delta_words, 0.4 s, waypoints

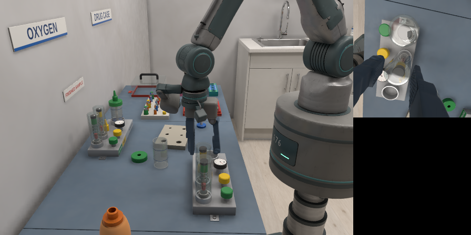R 43 400 705, 0 100 0, -99 0 15, 52. Base. Camera 549, -1 40 92, 100 2 0

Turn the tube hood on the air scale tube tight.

R right 6 near 20 ccw 51 B500500500
